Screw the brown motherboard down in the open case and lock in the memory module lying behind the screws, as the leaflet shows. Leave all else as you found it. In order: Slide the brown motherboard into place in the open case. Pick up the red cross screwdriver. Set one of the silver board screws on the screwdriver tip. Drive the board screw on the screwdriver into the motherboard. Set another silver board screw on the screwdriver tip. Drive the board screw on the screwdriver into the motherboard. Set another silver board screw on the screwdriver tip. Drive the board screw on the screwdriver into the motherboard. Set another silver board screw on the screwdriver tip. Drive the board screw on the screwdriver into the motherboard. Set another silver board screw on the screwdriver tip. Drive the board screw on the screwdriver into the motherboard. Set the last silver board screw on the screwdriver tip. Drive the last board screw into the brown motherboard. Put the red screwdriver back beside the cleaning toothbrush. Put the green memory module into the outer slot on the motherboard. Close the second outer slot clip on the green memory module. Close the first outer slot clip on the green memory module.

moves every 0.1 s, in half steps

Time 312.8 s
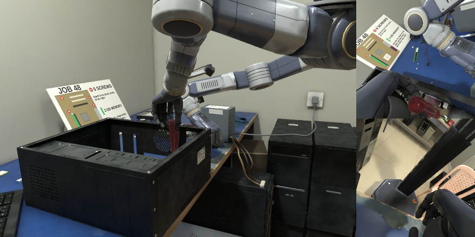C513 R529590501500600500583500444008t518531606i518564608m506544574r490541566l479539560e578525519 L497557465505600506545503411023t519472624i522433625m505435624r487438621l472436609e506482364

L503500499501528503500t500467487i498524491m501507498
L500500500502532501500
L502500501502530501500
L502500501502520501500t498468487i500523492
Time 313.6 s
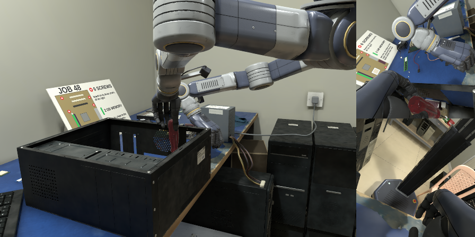C513 R530590501500600500583500444008t518531606i518564608m506544574r490541566l479539560e578525520 L497557465505600506522504403023t520472624i519432625m505435625r487438621l472436609e506488361

L504500500499510502500
L503500499499520502500t495470488
L503500499500524500500
L502500501500522500500
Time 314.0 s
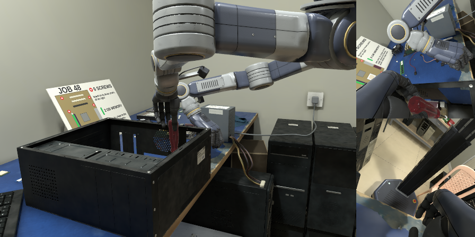C513 R530590501500600500583500444008t518531606i518564608m506544574r490541566l479539560e578525519 L497557465505600505511504401024t519472624i520432625m505434625r487438621l472436609e506493361

L502500501499514502500e497512505
Lt495471489i500522493
hold
hold
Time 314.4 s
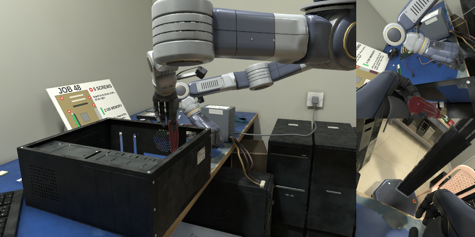C513 R530590501500600500583500444008t518531606i518564608m506544574r490541566l479539560e579525520 L497557465504600504505504400024t519472624i521432625m505434625r487438621l472436609e506494361

L503504499
L503506499500502500500t494472490
L503506499500514500500
L503506499500528500500
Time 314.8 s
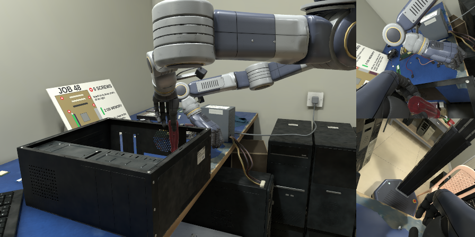C513 R530590501500600500583500444008t518531606i518564608m506544574r490541566l479539560e578525520 L497557465505600505501505400024t518472624i521432625m505434625r487438621l472436609e506496361

L502506501501534503500
L502506501501532503500e494526520
L504506500500520500500
Lt493472489i499522492
